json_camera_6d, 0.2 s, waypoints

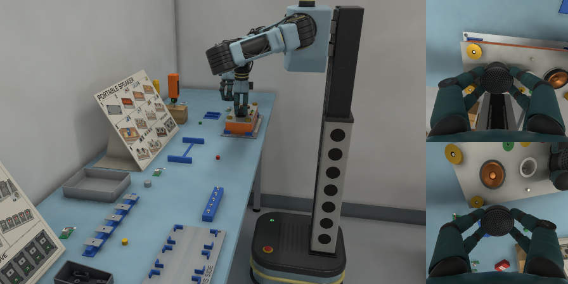R 77 -214 1756, 0 92 39, -40 36 -85, 39, tips 19 -27 130, 19 28 131, -19 29 131, -19 -27 131. L 121 -140 1631, 1 92 38, 14 -38 91, 39, tips 19 27 131, 19 -28 131, -19 -28 131, -19 27 131. Base. Camera 597, -1 -92 -39
{"right": {"position": [0.077, -0.214, 1.756], "rotation": [0.919, 0.150, -0.366, -0.395, 0.356, -0.847], "gripper": 0.039, "thumb": [0.019, -0.027, 0.130], "index": [0.019, 0.028, 0.131], "middle": [-0.019, 0.029, 0.131], "ring": [-0.019, -0.027, 0.131]}, "left": {"position": [0.121, -0.140, 1.631], "rotation": [-0.990, -0.044, 0.130, 0.137, -0.382, 0.914], "gripper": 0.039, "thumb": [0.019, 0.027, 0.131], "index": [0.019, -0.028, 0.131], "middle": [-0.019, -0.028, 0.131], "ring": [-0.019, 0.027, 0.131]}, "base": [0.000, 0.000, 0.000]}

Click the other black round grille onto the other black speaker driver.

{"right": {"position": [0.078, -0.214, 1.756], "rotation": [0.919, 0.150, -0.365, -0.395, 0.357, -0.846], "gripper": 0.024, "thumb": [0.019, -0.007, 0.124], "index": [0.019, -0.004, 0.119], "middle": [-0.019, -0.004, 0.119], "ring": [-0.019, 0.004, 0.118]}, "left": {"position": [0.120, -0.131, 1.636], "rotation": [-0.988, -0.052, 0.144, 0.153, -0.383, 0.911], "gripper": 0.024, "thumb": [0.017, 0.007, 0.125], "index": [0.022, 0.005, 0.117], "middle": [-0.016, 0.005, 0.118], "ring": [-0.016, -0.004, 0.119]}, "base": [0.000, 0.000, 0.000]}
